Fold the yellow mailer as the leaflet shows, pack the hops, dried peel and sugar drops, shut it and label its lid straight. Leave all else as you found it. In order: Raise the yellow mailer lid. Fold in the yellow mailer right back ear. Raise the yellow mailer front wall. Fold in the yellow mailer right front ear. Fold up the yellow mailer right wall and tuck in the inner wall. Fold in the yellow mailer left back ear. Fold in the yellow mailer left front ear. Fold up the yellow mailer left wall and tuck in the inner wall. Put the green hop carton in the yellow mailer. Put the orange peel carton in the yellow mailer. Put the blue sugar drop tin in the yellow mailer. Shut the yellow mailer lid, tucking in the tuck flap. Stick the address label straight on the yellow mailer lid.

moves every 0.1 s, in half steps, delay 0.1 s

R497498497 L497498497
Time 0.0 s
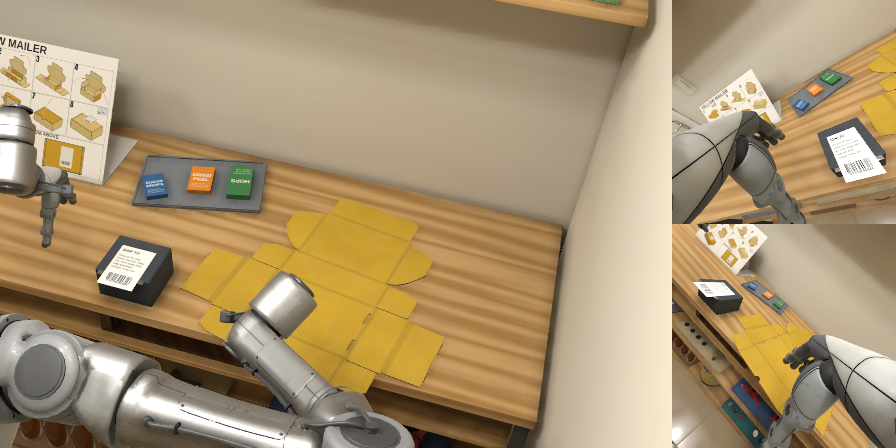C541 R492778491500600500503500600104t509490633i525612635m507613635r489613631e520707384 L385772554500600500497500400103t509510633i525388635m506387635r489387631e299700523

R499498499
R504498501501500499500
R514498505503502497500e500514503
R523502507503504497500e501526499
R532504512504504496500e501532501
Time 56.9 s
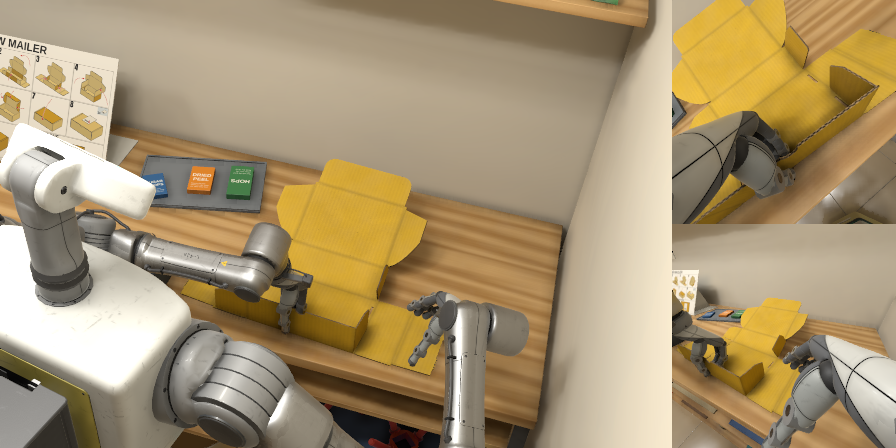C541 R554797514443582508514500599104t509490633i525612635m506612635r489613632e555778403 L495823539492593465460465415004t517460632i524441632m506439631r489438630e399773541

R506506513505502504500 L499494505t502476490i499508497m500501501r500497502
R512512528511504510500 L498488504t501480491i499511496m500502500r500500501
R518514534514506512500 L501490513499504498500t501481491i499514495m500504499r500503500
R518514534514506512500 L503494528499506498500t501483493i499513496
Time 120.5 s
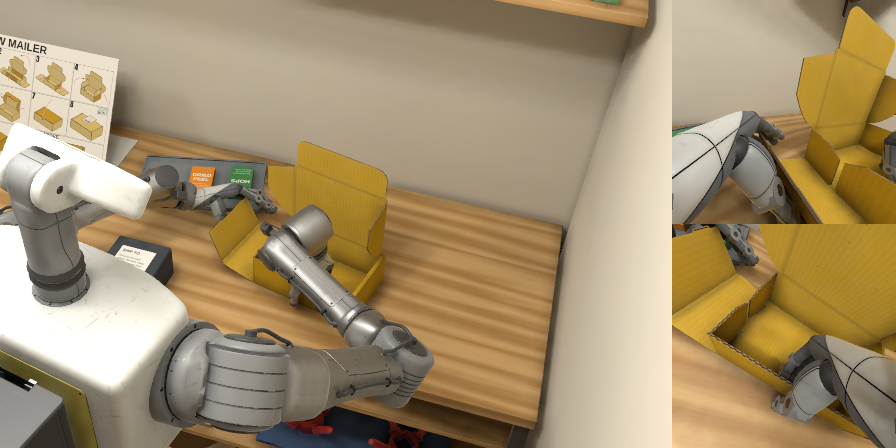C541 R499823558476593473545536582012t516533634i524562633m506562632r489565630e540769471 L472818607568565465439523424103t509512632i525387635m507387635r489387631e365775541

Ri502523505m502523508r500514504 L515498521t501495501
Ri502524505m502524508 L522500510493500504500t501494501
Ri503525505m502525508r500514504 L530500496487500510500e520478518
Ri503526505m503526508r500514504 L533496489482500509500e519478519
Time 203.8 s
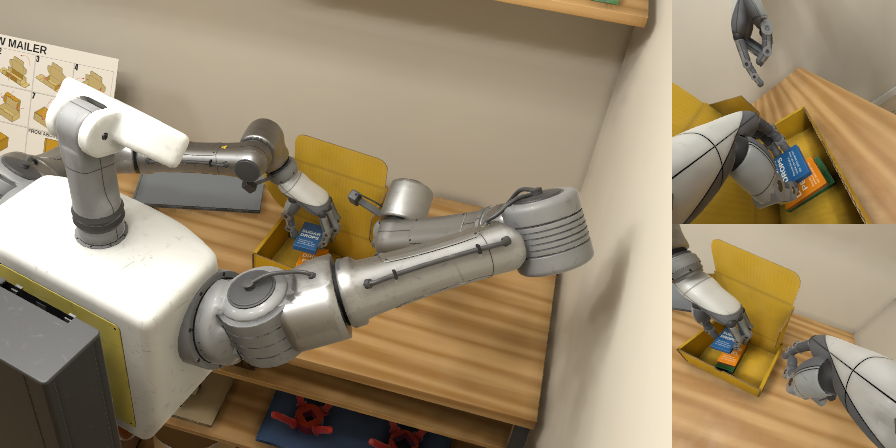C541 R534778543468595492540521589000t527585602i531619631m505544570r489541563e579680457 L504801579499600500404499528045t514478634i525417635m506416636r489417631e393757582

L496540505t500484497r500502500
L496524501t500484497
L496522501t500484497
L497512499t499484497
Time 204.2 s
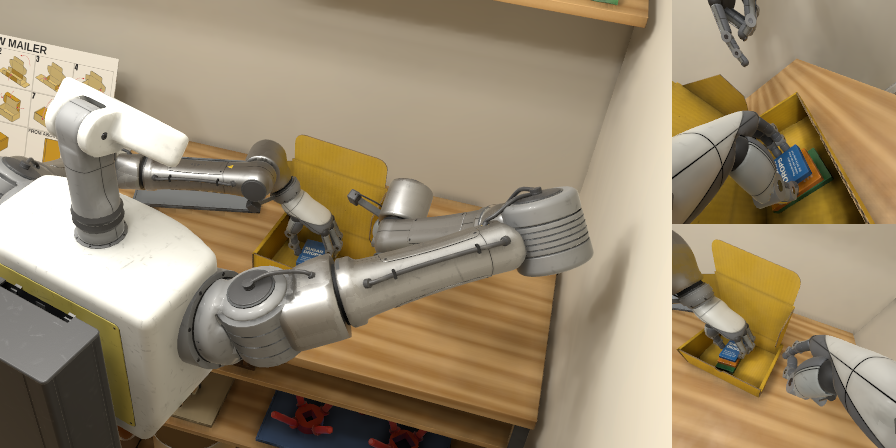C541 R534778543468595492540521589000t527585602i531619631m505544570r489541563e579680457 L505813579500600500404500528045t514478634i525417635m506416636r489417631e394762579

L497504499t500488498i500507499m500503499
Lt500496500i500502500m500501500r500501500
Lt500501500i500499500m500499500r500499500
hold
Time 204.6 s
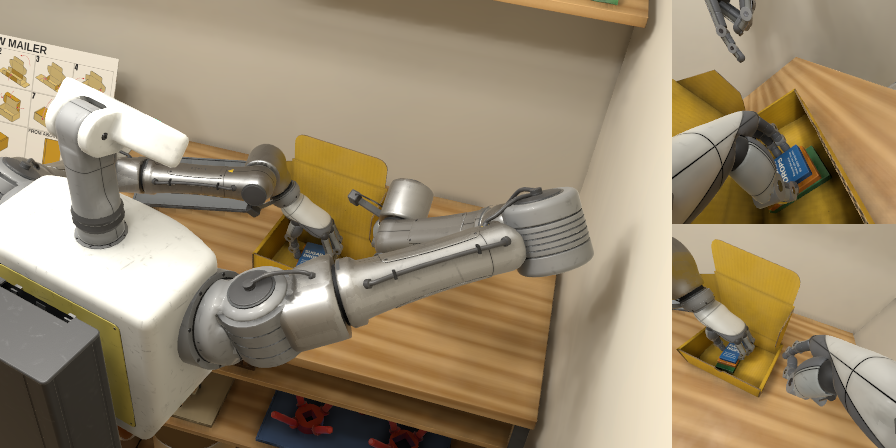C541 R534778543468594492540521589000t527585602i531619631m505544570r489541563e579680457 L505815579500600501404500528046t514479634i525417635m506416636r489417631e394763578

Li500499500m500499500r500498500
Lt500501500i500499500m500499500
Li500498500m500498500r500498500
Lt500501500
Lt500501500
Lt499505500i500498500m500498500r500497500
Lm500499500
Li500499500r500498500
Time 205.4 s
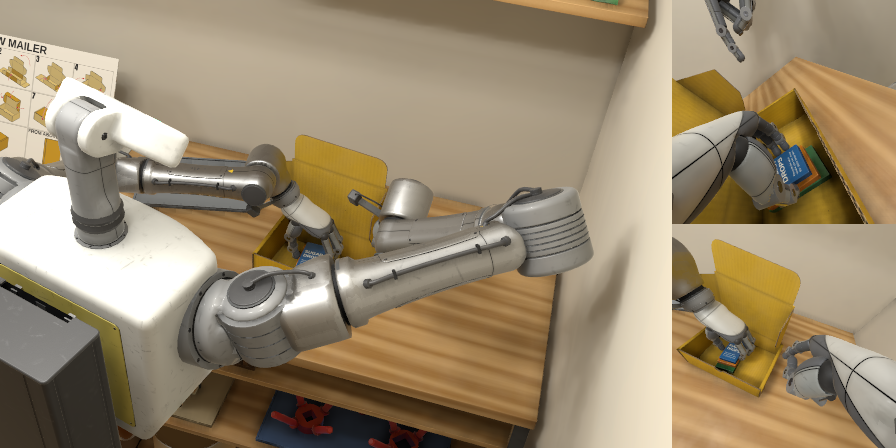C541 R534778543468594492540521589000t527585602i531619631m505544570r489541563e579680457 L505815579500600500404500528052t513482634i525413635m507413636r489414631e394763578

hold
Lt500503500i500498500m500498500r500498500
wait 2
L497494499
L497478499t500503500i500497500m500498500r500497500
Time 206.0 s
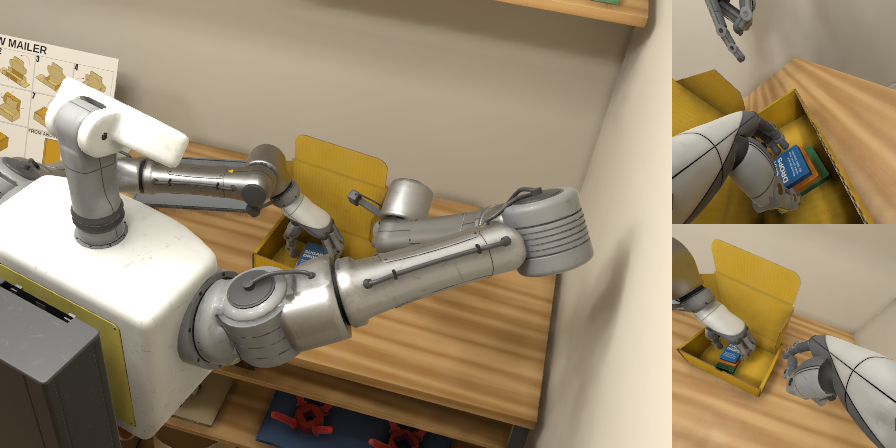C541 R534778543468594492540521589000t527585602i531619631m505544570r489541563e579680457 L505815579500600500404500528061t512488634i525410635m507410636r489410631e394763578

L499458498t500501500i500499500m500499500r500499500
L498444497t500503500i500497500m500497500r500497500
L497438495
L494434492
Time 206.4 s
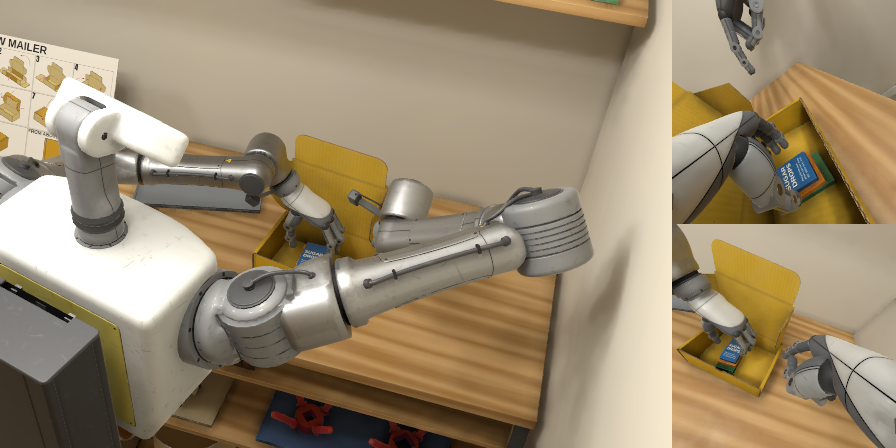C541 R534778543468594492540521589000t527585602i531619631m505544570r489541563e579680457 L505806579500600501404500528065t512490634i525408635m507408636r489408631e394760580

L494436492
L495456493
hold
hold
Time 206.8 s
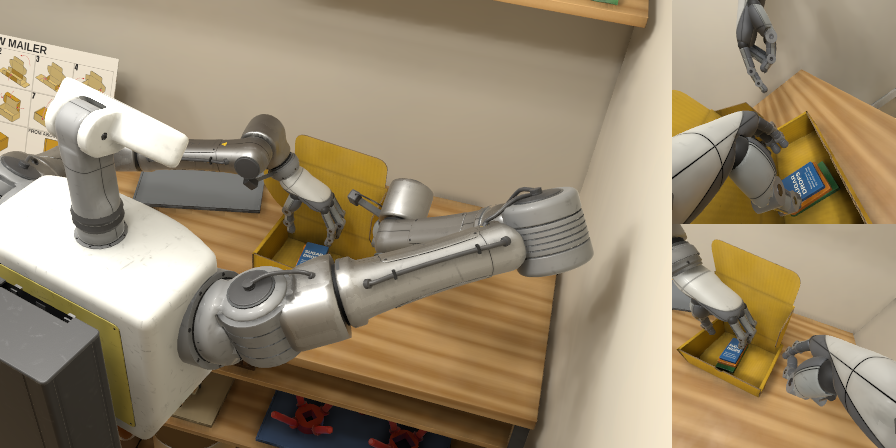C541 R534778543468594492540521589000t527585602i531619631m505544570r489541563e579680457 L504795578500600501404500528067t512491634i525407635m507407636r489407631e393755583

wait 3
L497498499
hold
hold
Rt499498502
Rt496486515i498498501m500498512r500498505
Rt489451533i496496503m500510542r500499529
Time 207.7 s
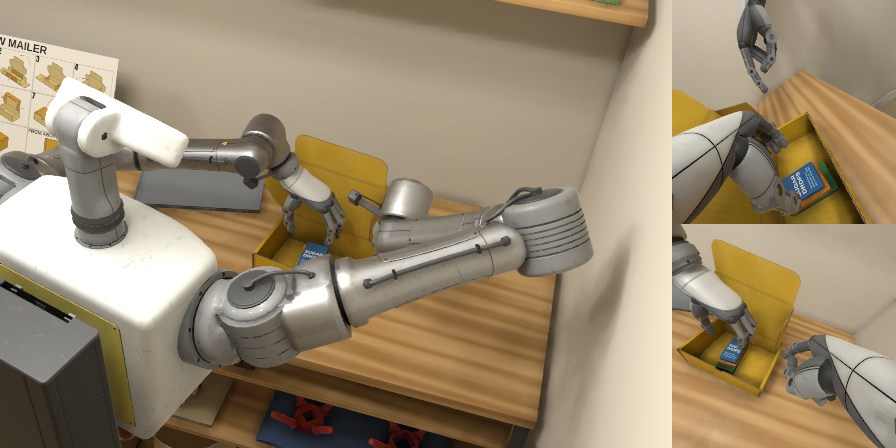C541 R534778543468594492540521589000t527585602i531619631m505544570r489541563e579680457 L504795578500600500404500528067t512491634i525407635m507407636r489407631e393755583

Rt484422531i494492504m501544561r499521559
Rt487428518i496495503m501568552r498558561
Rt491447501m501559525r499565539
Rt496473496m501531504r501547511
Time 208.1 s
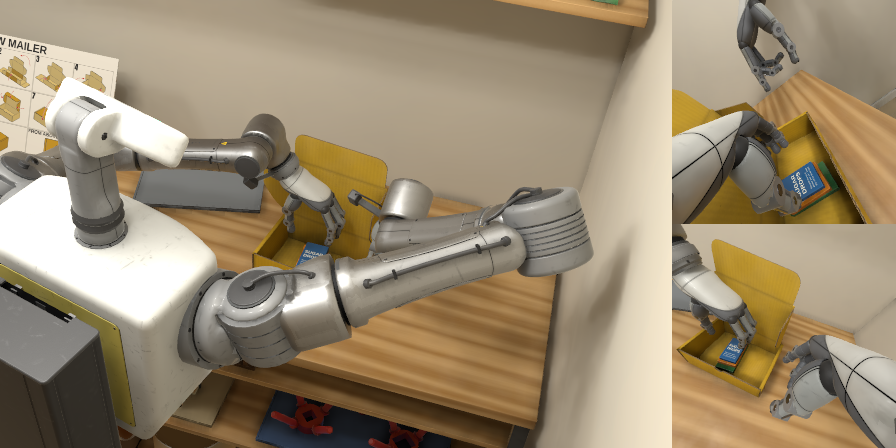C541 R534778543468594492540521589062t513517637i526612635m506579631r488558621e579680457 L504795578500600500404500528067t512491634i525407635m507407636r489407631e393755583

Rm500511499r501521500
Rr501513499
R496502498t500501500i499498501m500500499r500507499 L477496506498498501500t500499500r500503500
R497512495499498498500m500498500r500503499 L440494519496496501500t500493500i500504500m500502499
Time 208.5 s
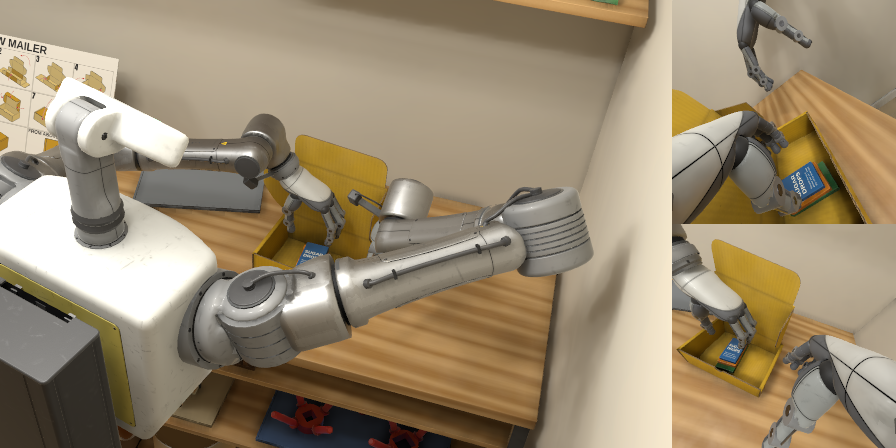C541 R534778543468594492540521589104t509490633i525612635m506612635r489608632e579680457 L504795578500600500404500528067t512491634i525407635m507407636r489407631e393755583

R495520493496498498500t501504500i500496500m500496500r500497499 L411492530493492500500t500498500i500501500m500502500r500501500
R493520493496498498500t500506501i500499500m500498500r500497500 L402492534491492501500t501496500i500504500m500505500r500503500
R493520493496498498500t500514502i500496501m500496501r500495500 L403492533491492504500t501496500i500505500m500505500r500505500
R497520492496498498500t500502500i500504498m500497500r500498500 L405492531491492504500m500505500
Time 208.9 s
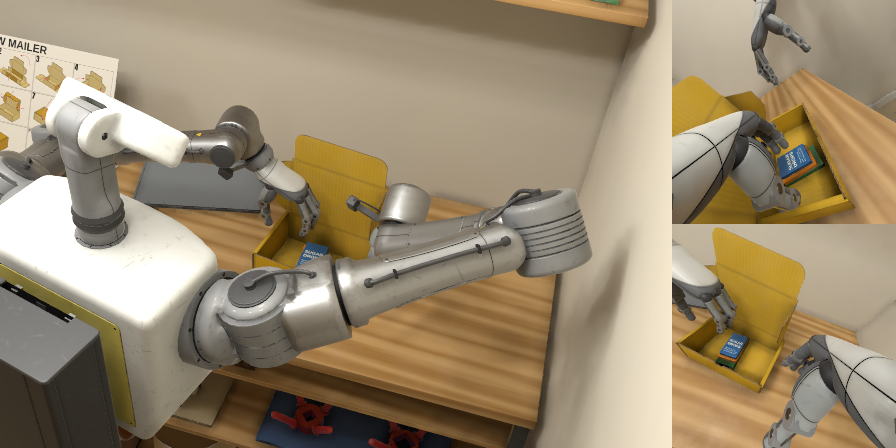C541 R534782542469595490539522589096t509495634i525605637m506609635r489608631e579682458 L489794583500600496403501523061t512487634i525409635m507409635r489409631e378753584

R497520495496498498500t500502499i500502498m500494500r500495500 L416492529489488502500t501496500i500505500m500505500r500505500
R493518497496498498500i500499498 L431494523486482500500t500495500m500502500
R488516501496498498500t500502499i501497498m500495500r500495500 L452496519483476500500t501487498i499508499m500504499
R488514504496498498500t500503500 L467498513482472498500t500499500i500502500m500502500r500501500
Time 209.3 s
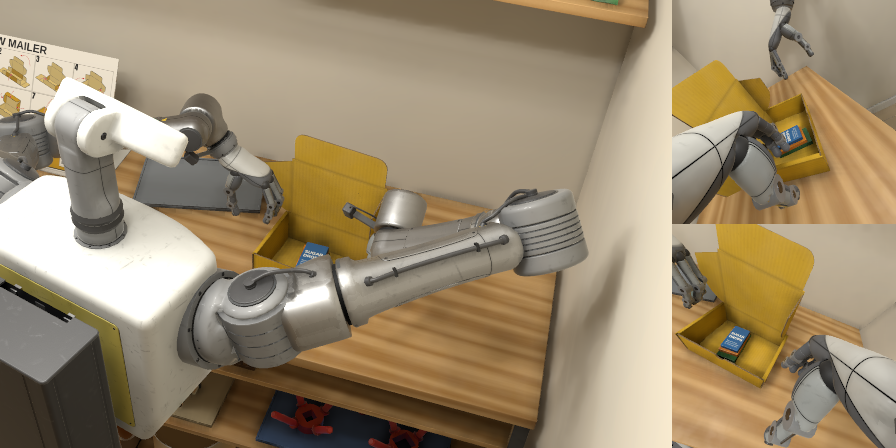C541 R533786541471595487538524589087t510500634i524603637m506603635r489604631e579684461 L471793589500599488401501514050t513482634i525416635m507416635r489415631e361750582

R486512507496498498500t501505500m500495500r500495500 L477498509479468498500t500498500i500503500m500502500r500501500
R484510509498496497500i500497500 L480498506479468498500t499506501i500498501
R481508511498496497500t501505500i500495500m500495500r500495500 L480498506479468498500t500502500r500501500
R479508512496498498500i500495500m500496500e487498541 L480498506479468498500t500502500i500499500r500501500e471502486
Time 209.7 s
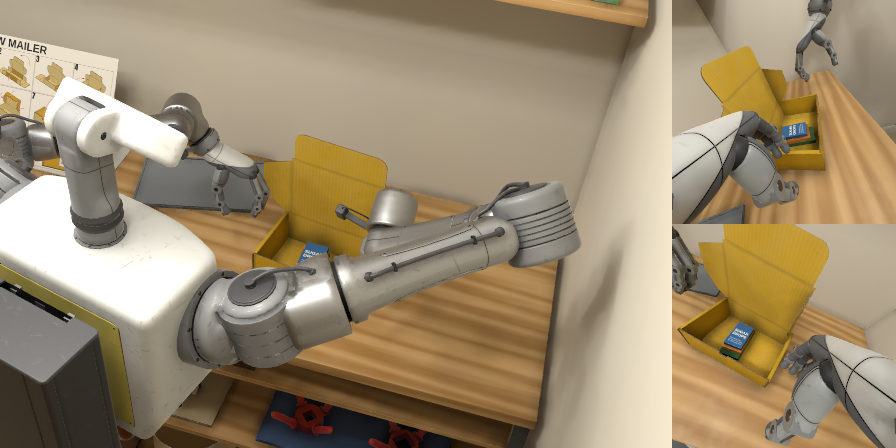C541 R530789542473595483537526589078t511504634i525600635m506598635r489598631e578685467 L466792591506596474400503492043t514478634i525419635m507418635r489416631e354751579

R479506515496498498500t501505500i500495500m500495500r500495500e485496542 L480498506479468495500i500501500m500501500r500501500
R479506515496498498500t500504500i500498500m500499500e484498540 L478498508479468495500r500501500
R479506515t501513500i499493500m500497500r500495500e485502537 L479500505479466498500t500498500i500502500r500501500
R479506515496498498500t500501500i500499500m500499500r500499500 L481498504479466498500t500499500i500501500r500501500
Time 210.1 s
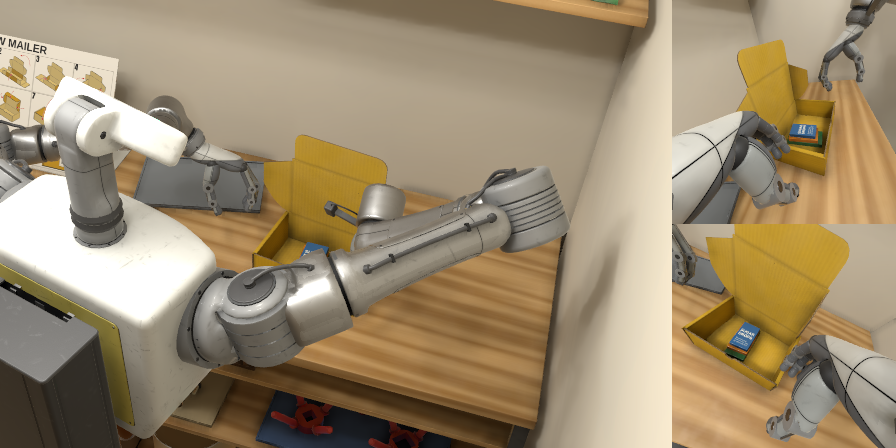C541 R526791546474595480536528589068t512509634i525594635m506593635r489593631e575685474 L462792592516591462405503468045t514480634i524419636m507419635r489417631e346752575

R479506515t500502500i500496500m500495500r500496500 L479498505481468496500t500499500i500502499r500501500
R477508513496498498500t500500501i500496500m500495500r500496500 L480498506479468495500i501500500m500501500r500501500
R479508512496498498500t501504500i500495500r500495500 L485500503483476497500
R479506515498498497500i500495500m500495500r500495500 L493498500492488498500i500499500
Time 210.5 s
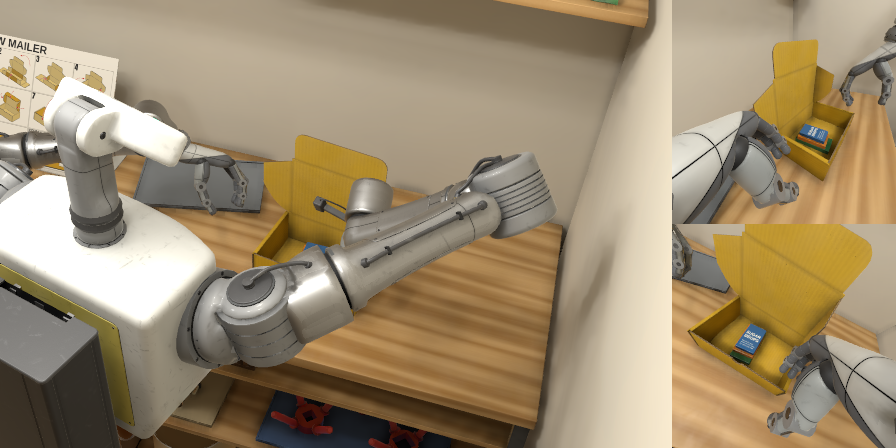C541 R521793549476594477535531589060t512513634i525590635m506589635r489589631e572685482 L458792594528584454416498446043t514479634i525421635m507419635r489419632e340754571

R480506516498498497500t501504500i500495500m500495500r500495500 L499498498
R480508514497496499500t501503500i500495500m500495500r500495500
R480506514497496499500t501503500i500495500m500495500r500495500
R479506515496498498500t501504500i500495500m500495500
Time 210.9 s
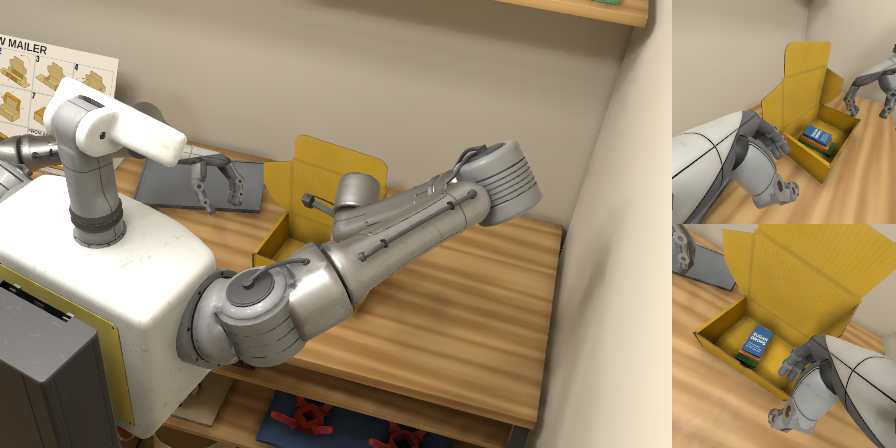C541 R517795552478594474534532588049t513518634i525583635m506583635r489583631e568686488 L458792594532582452419497441043t514479634i525420635m507420635r489419632e339754569

R479506515i500495500m500495500r500495500
R477508513498498497500t501504500i500496500m500496500
R485520510t501504500i500497500m500496500r500496500e480510531
R493542505i500498500
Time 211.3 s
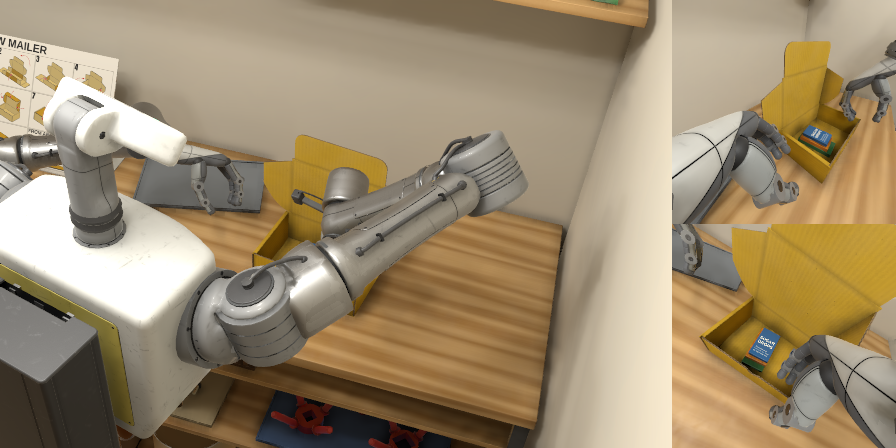C541 R513797556479594471533534588039t514522634i525577635m506578635r489578631e564687495 L458792594531582452419497441043t514479634i525420635m507420635r489419632e339754569

R498560501498500501500t500501500m501500500
R502566499t501509498i500494498m500497499
R502566499t500501500i500499500m500499500r500499500
R501566497m500500501
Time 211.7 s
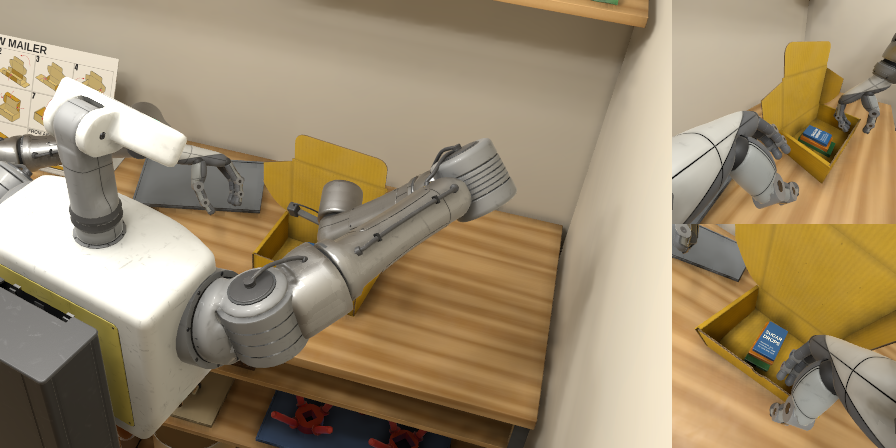C541 R512808557480593470532536588032t515526634i525574635m507575635r489575631e563696499 L458792594531582452419497441043t514479634i525420635m507420635r489419632e339754569

R500556500t500505499i500497500m500499500r500496500e497552509
R501542502500500500500t500499500i500500501m500499500r500499500e494532512
R502530503t500502501i500497500m500495500r500496500
R502524503500500500500t500501501i500497500r500496500
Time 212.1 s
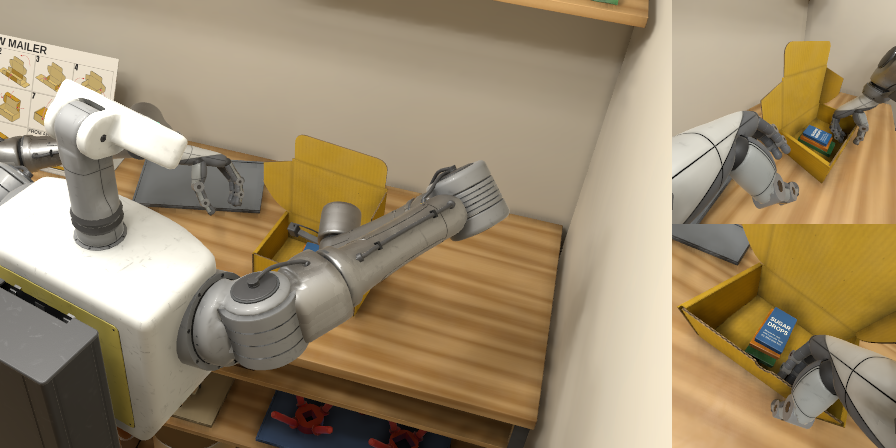C541 R512820558479593469532536588026t515531633i525571635m506574635r489573631e562706501 L458792594531582452419497441043t514479634i525420635m507420635r489419632e339755570

R504526502i500495500m500496501r500495500
R503534498497500502500t501505500i500498501m500497501r500496500
R503536493t500503499i500503501m500504502r500497501
R500534490t502517496i500499500m500503501
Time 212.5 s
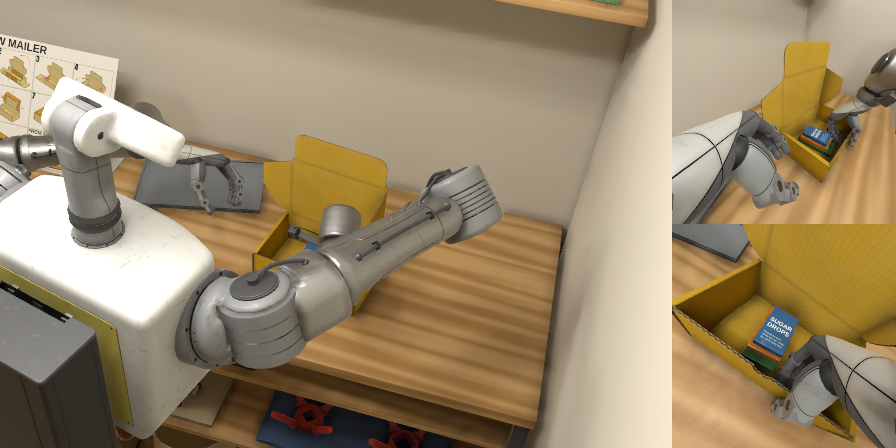C541 R513823560480593470532535588018t515529634i524562634m506563633r489566630e561709503 L457792594532582452419497441043t514479634i525420635m507420635r489419632e339754569

Rt503529490i499494497m501500500
R502532489t504533488i499491497m500499500
Rt503530489
Rt503527490i500497499
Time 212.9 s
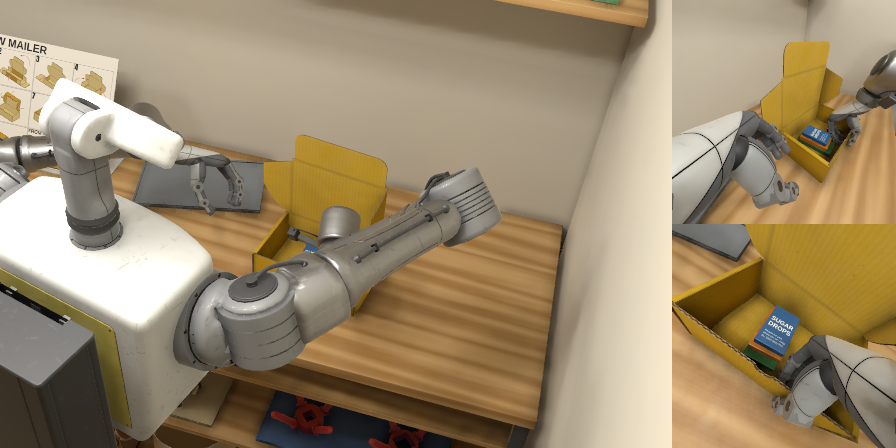C541 R512824560481594471532534588007t516535632i523556631m506559630r489560629e561710503 L457792593532582452419497441043t514479634i525420635m507420635r489419632e339754570

Rt502526490
Rt502525491 L507500503
Rt502523492i500502501m500503503 L507500503
Rt502522493m500504503
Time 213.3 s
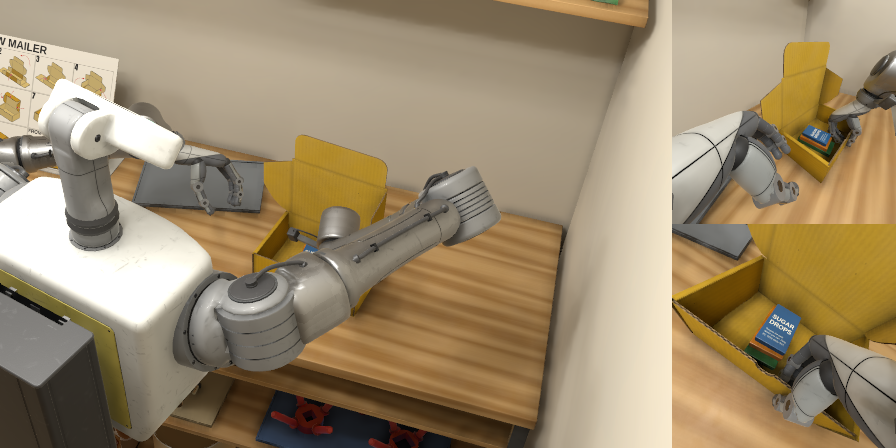C541 R512824559481593470532535588003t516536632i523553630m506558630r489560629e561710503 L458792594532582452419497441043t514479634i525420635m507420635r489419632e339754570

Rt501520494i500503501 L504500502
Rt501518494i500503501m500505503
Rt501516495i500504501m500506503 Lr500501500
Rt501515496 L505500514498492497500t500497500i500501500
Rt501516496 L507498532492480491500t500493499i500504500m500502500
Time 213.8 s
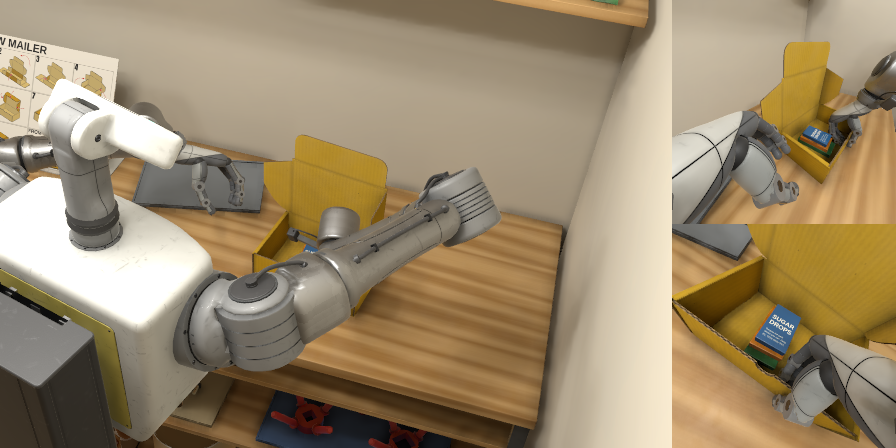C541 R512824559481594470532535588005t516536632i523557631m506558630r489559629e561710503 L458792594532582452419497441043t514479634i525420635m507420635r489419632e340755570

Rt501518494i501500500m500505503 L509496545488472486500t500498500i500501500m500501500
Rt502520493i500499500 L511496548487470485500t500501500r500501500
Rt502521493 L511498548487470485500
Rt502522493i500499500 L512498545487470485500
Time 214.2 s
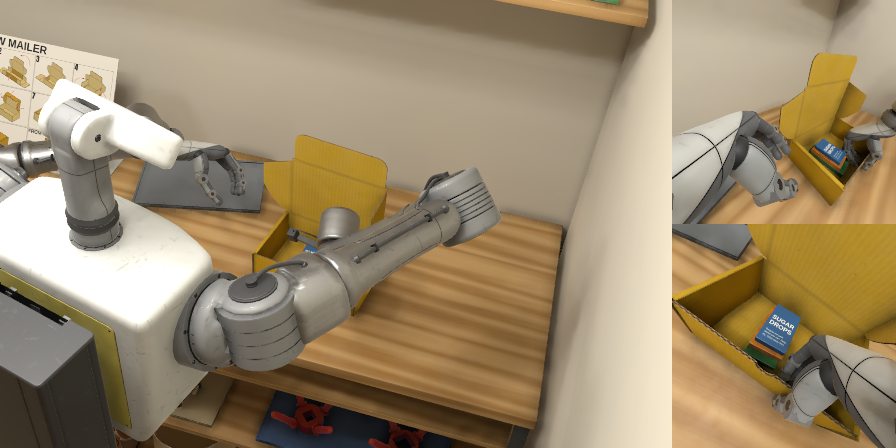C541 R512824559481594470532534588005t516536632i524557631m506558630r489559629e561710503 L460791602547575453430499428038t514476634i525421635m506421635r489420632e340758568

Rt502521493 L511500544487470485500i500501500m500501500
Rt502521493 L511500544487470485500i500499500m500500501r500501500
Rt501519494i500501500 L511500544487470485500t500499500i500501500m500501500
Rt501518494 L512500543487468485500t500493499i500504499m500502499
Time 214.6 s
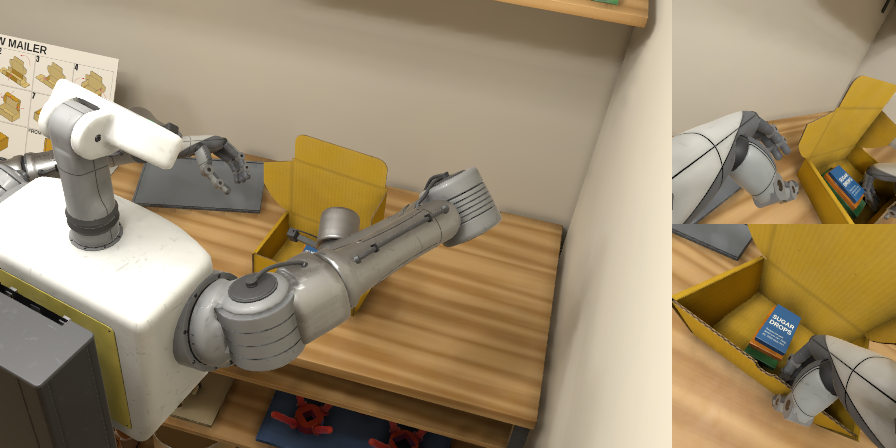C541 R512824559481594470532534588005t516536632i524556631m506558630r489559629e561710503 L462790612564564458447498415039t514477634i525421635m506421635r489421631e342765564

Rt501518494 L517500542488470486500t500499500i500501500m500501499
Rt501517494 L522502546489472488500t500495500i500503500m500503500
Rt501518494 L540500550493480490500t499503501i500499501m500500501
Rt501519494 L563500556
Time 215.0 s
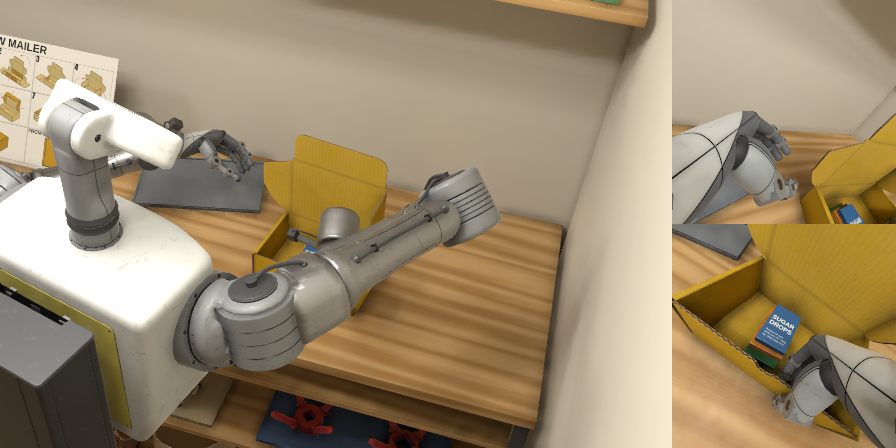C541 R512824559481594470532534588005t516536632i523557631m506558630r489559629e561710503 L466789621578553468465494406035t515474634i525423635m506423635r489421631e348774560

Rt502520493i500499500 L583500533
Rt502521493 L592500490t500501500r500501500
Rt502521493 L570500457t500501500i500499500m500499500r500500499
Rt502520493 L530500448t500499500i500501500m500501500r500501500
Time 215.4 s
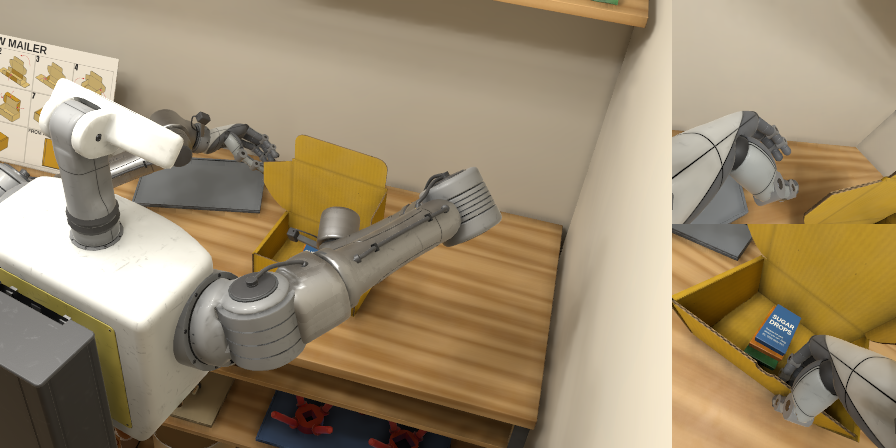C541 R512824559481594470532534588005t516536632i523556631m506558630r489559629e561710503 L481789627580551470469493405037t514476634i525423636m506423636r489422631e363777564

Rt501520494i500501500 L500502451t500503500i500497500m500497500r500497500
Rt501519494 L490500454t500501500i500501500m500501500r500500501
Rt501518494 L493502454t499505500i500497500m500497500r500497500
Rt501518494 L500502454t499508500i500496500m500496500r500496500
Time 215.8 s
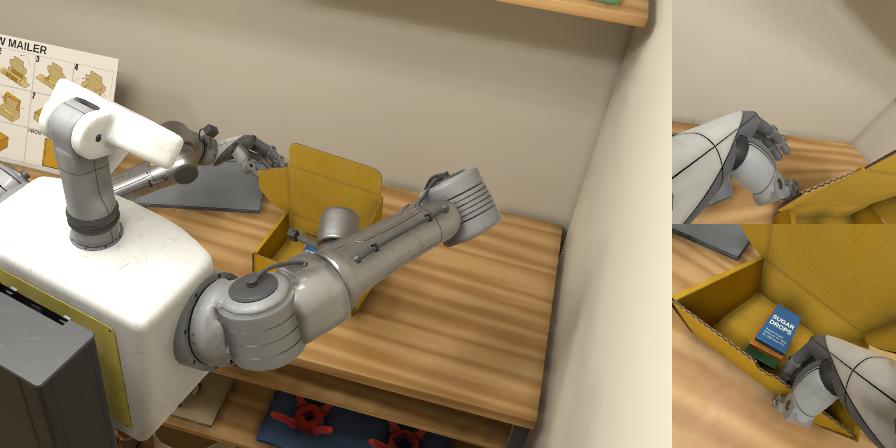C541 R512824559481594470532534588005t516536632i523557631m506558630r489559629e561710503 L483789617580552471469494405038t514476634i525421636m506421636r489421631e364783558

Rt501519494 L513500455t499509500
Rt501520494 L524500454t499506500i500501500m500501500r500501500
Rt502520493i500499500 L535500456t499508500i500500499m500500499r500501500
Rt502520493 L541502464t499506501i500501500m500501500
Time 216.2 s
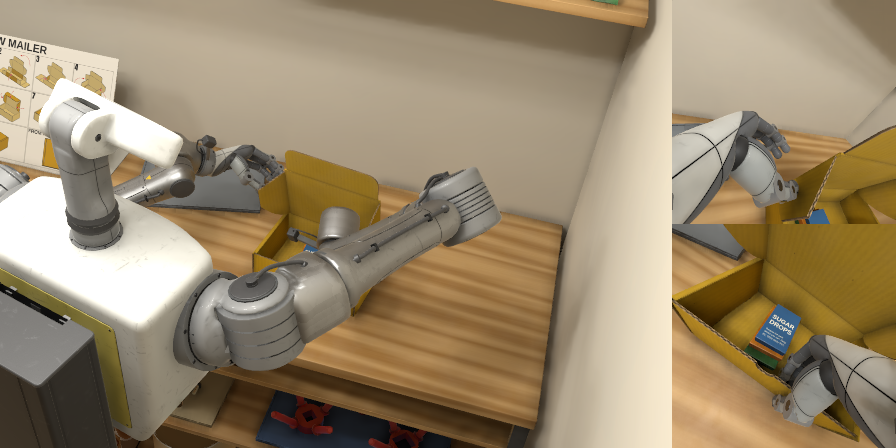C541 R512824559481594470532534588005t516536632i523557631m506558630r489559629e561710503 L484789608581552471469494405042t514477634i525418636m507418636r489417631e364787553

Rt502520493 L542502473t500501501i500501500m500501500r500502500
Rt501520494 L540502484t501490499i500505500m500503500r500504500e532506500
Rt501519494i500501500 L536502492t502481497i499510499m500505499
Rt501519494 L531502496t503472493i499515497m500508498r500505500
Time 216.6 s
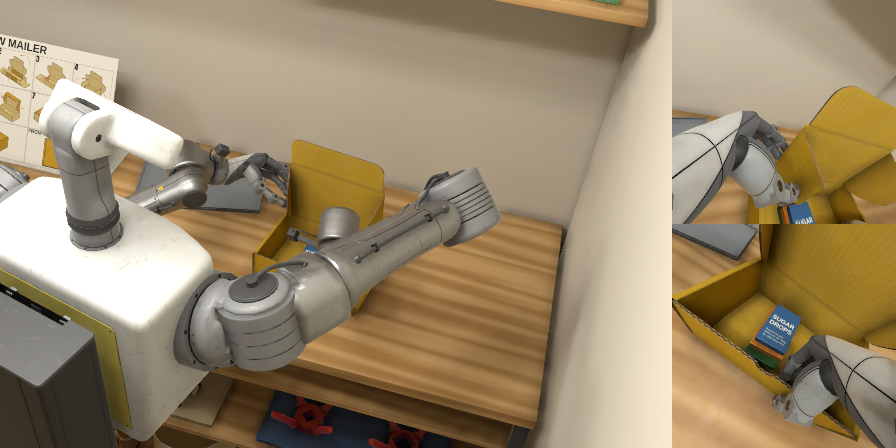C541 R512824559481594470532535588005t516536632i523556631m506558630r489559629e561710503 L492789602580551470469494405042t514479634i525421635m506420635r489420631e370790551

Rt501518494 L528502498t503471490i499516495m500509497r500505499
Rt501517495i500501501 L525502497t501479492r500505499
Rt501517494 L524500496t500485495i499514496m500511498r500507499
Rt501518494 L524500496t498490497m500510498
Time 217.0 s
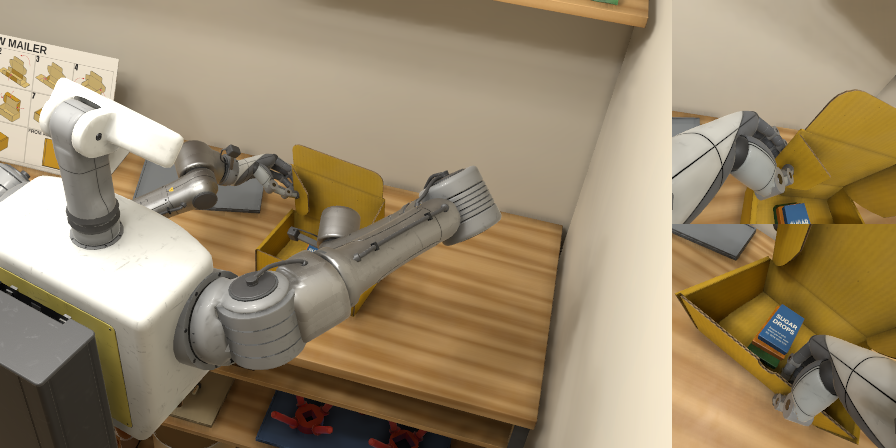C541 R513824560481594470532535588004t517537632i523557631m506558630r489559629e561710503 L496789602580552471469494405010t518455628i524432633m507426633r488424631e374791552

Rt501517494i500501500 L521500495t498490497m500510498r501507499
Rt501515495 L518500495t498488496i499510498m499510498r501507499
Rt501514496i500502501m501506504 L517500493t498488496i499509498
Rt500513496 L517500493t498487495m499509498
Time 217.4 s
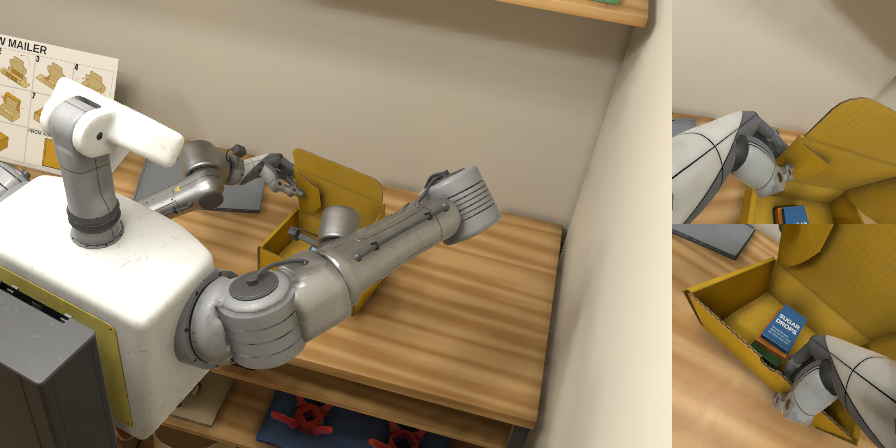C541 R513824560481594470532535588002t517539632i523557631m506558630r489559629e561710503 L499789603580552471470494405003t518454629i524438632m507431633r489426630e377791552

Rt500513496 Lt498486494i499510497m500510497r500507499
Rt500512496 L513500491t498485494m500511497
Rt500510497i501503501m500507504 L511500488t498485494
Rt500509497 Lt498484493i499510496m500511496r501507498
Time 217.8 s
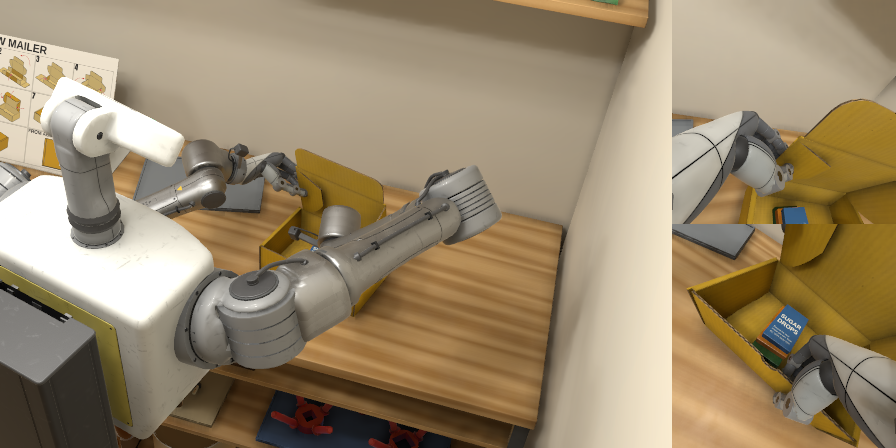C541 R513824560481593470533535588001t517539632i523557631m506557630r489559629e561710503 L500789604580552471470495405003t518454630i524439633m506432634r488426631e378791552

Rt500509498i501504502 L510502486t497484493i499511496m500512496r501508498
Rt500508498 Lt497484493
Rt500510497 Lt497484493r500507498
Rt500509497 Lt497484493
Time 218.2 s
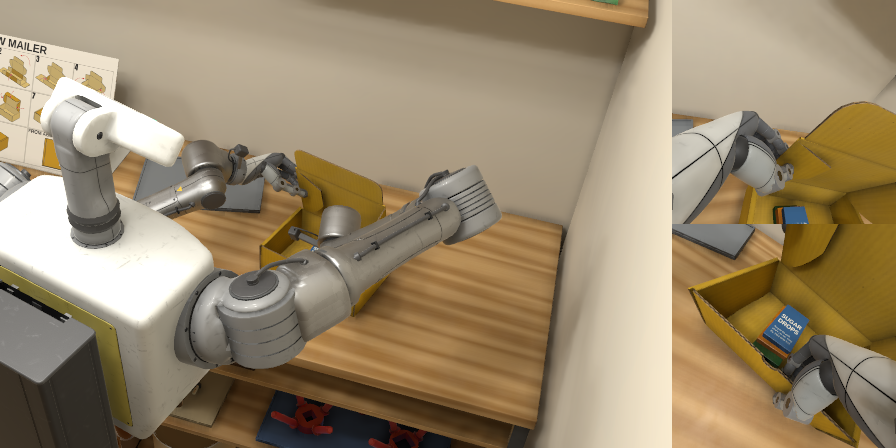C541 R513824560481594470533535588002t517539632i523557631m506557630r489559629e561710503 L500789603580552471470495405002t518454631i524439633m507432635r489426631e378791552

Rt500509497m501508504 Lt497484493m499512495
Rt500509497 Lt496484493
Rt500509497 Lt496484493
Rt500509497 Lt496484493
Rt500510497 L506502488t496484493
Rt500510497m500507504 L501502487t495484493m499513495
Rt500510497 L494500487t494489496i499507498m499511496r501506499
Rt500510497 L487500492t494492498i500504499m499510497r500505499
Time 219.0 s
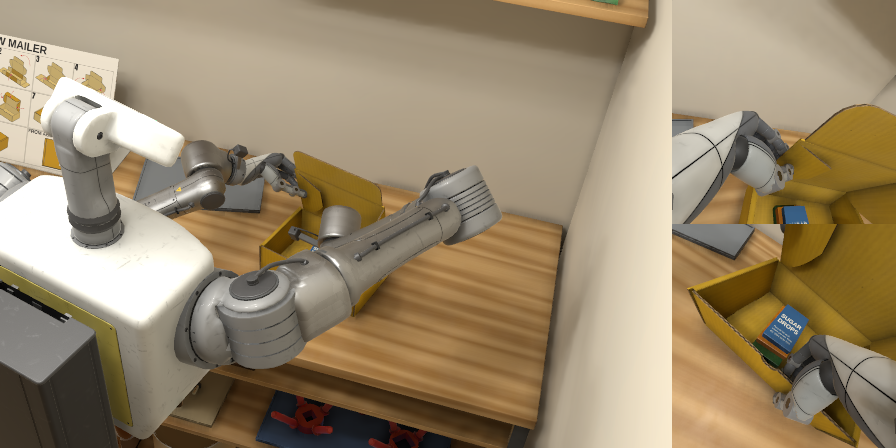C541 R513824560481594470533535588002t517539632i524557631m506557630r489559629e561710503 L499789603581552471469495405003t518455631i524439633m507432635r489426630e377791552

Rt500509497 L482500498t497496498i500502499m500505498r500503500
Rt500509497m500508504 L477500501t500498499i500501499m500501499r500501500
Rt500509498 L475500505t500499499i500500499r500499500
Rt500508498 L472500509m500501499r500499500
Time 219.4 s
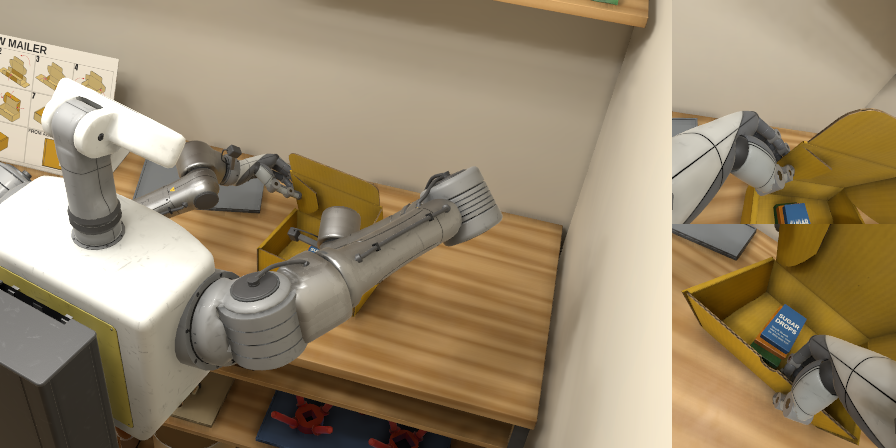C541 R513824560481594470532535588002t517539632i523556631m506557630r489559629e561710503 L496789602581551471469495405006t518456632i525438634m507431636r489427631e374791551

Rt500508498 L472502512i499502499r500498500
Rt500508497i500505502 L472502512t500499499m500502499
Rt500507498 L476502511t500503500i499500499m500496500r500495500
Rt500507498 L481500511t499508501i500497500
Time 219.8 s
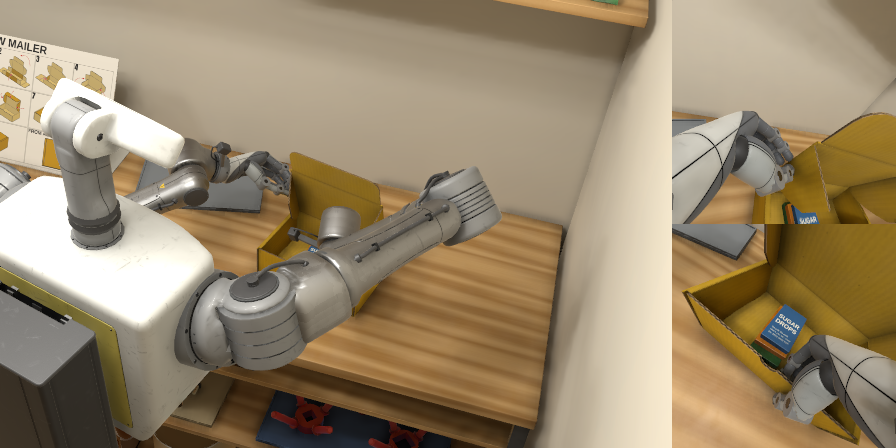C541 R513824560481594470532535588002t517538632i523556631m506557630r489559629e561710503 L490789604581551470469494405006t518456631i524435634m507431635r489426631e369789552

Rt500509497i501504502 L480500521t498510502i500494501r500495500
Rt500510497 L473500538t498509502i501494501m499498500
Rt501513496i500501501m500504504r500504503 L463500545t498509502i500494501m499497500r500496501
Rt501513496r500503503 L454498542t499507501i500495501
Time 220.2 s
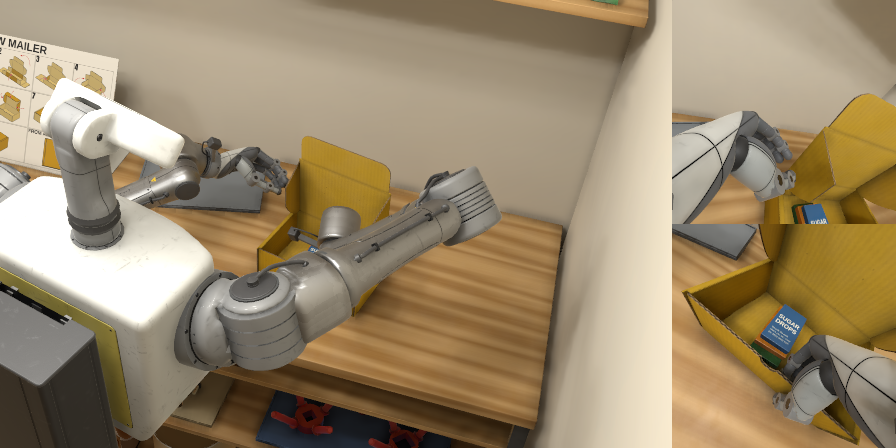C541 R513824560481593470532535588002t517538632i523556631m506557630r489559629e561710503 L485789609580552470469494405020t516465633i524431634m507427635r489420631e364787554

Rt501513496 L445500536t499506501i500495501m500496500r500496501
Rt501512497m500505504 L437500532t499508500i500493500m500494500r500494500e443466513
Rt500510498i501503502m501506504 L450500522t499508500i500492500m500493500r500493500
Rt500509498i501504502m501507504 L477500509m500496500r500495500
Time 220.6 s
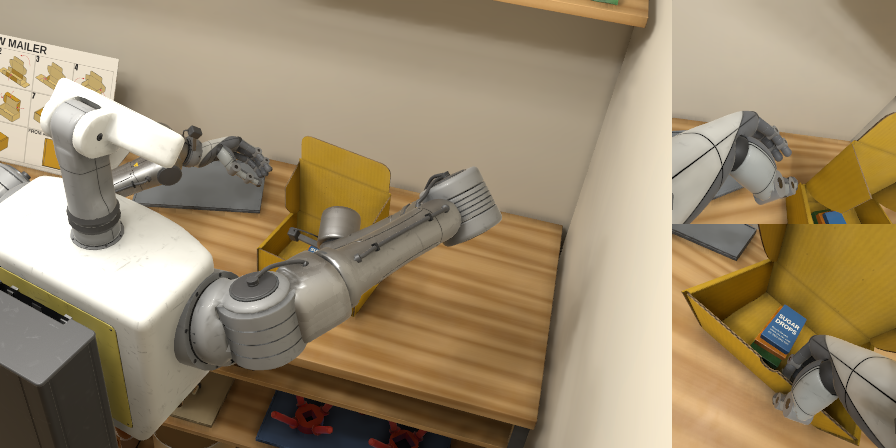C541 R513824560481594470532534588001t517538632i523555631m506556630r489557629e561710503 L474789617580551470469494405033t515473634i525424635m506422635r489415632e354781557

Rt500507498i501505502 Lr500499500
Rt500506499i501506502m500508504 Lr500501500
Rt500504500i501506503 Lr500502500
Rt500505500 Lr500503500
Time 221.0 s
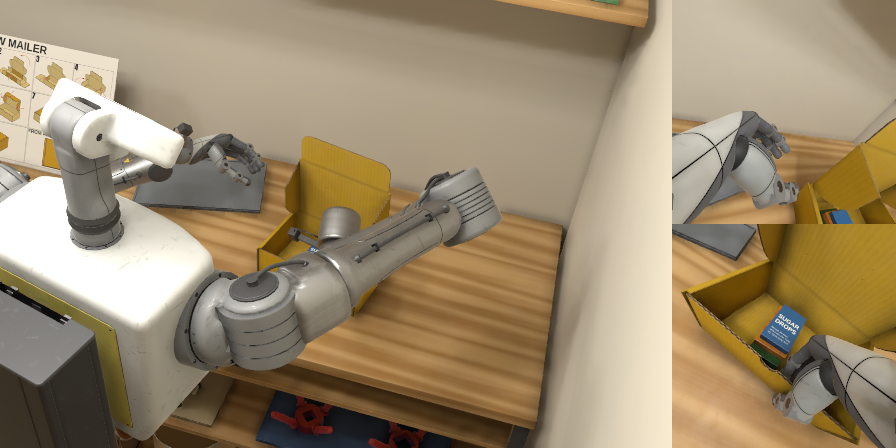C541 R513824560481594471532534588002t516537633i523556631m506556630r489557629e561710503 L470789618580551470469494405044t514479634i524419635m506418635r489412632e351779557

Rt500505499 Lr500503500
Rt500506499i501507503 L502502499r500503500
Rt500504499 Lr500503500
Rt500503499i501508503 Lr500503500
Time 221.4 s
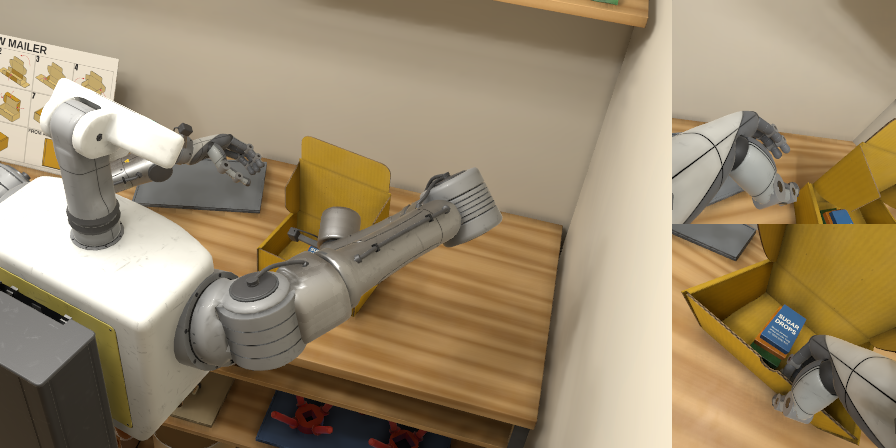C541 R513824560481594471532534588003t516537633i523555631m506556630r489557629e561710503 L470789618580551470469494405045t514479634i524419635m506418635r489415632e351779557

Lr500503500
Rt500504500
Ri501505502m500506503r500503502 L504490502501500502500t500501500
R499522488t500501500i500501501m500502501r500501501 L515454507505502507500t500496500i500502500m500501500
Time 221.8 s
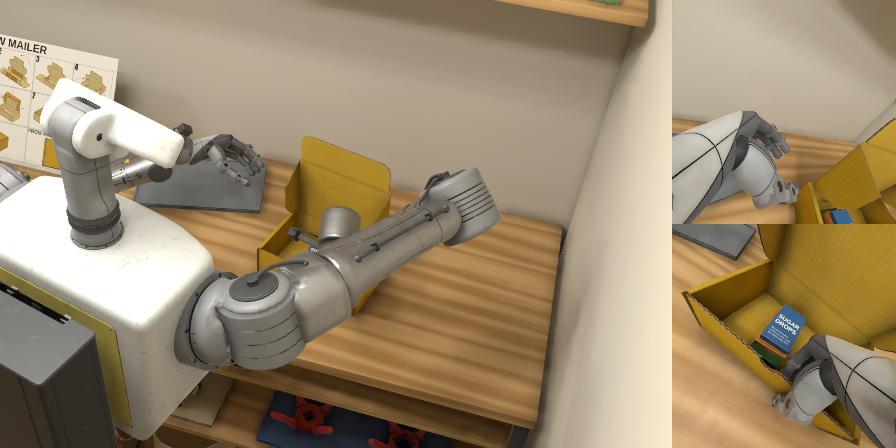C541 R513824560481594470532534588004t516536633i523555631m506556630r489557629e561710503 L470789618580552470469494405045t514479634i524419635m506418635r489418632e351779557

R500520486t500501499i500501500m500501500r500501500 L528416512511504512500t500499500i500501500
R500518486t500500499 L535396515516506516500t500497500i500502500
R497516482t500501499i500501500r500501500 L536394514516506516500t500501500i501500500
R496512481t500501500r500502501 L542398512516504516500
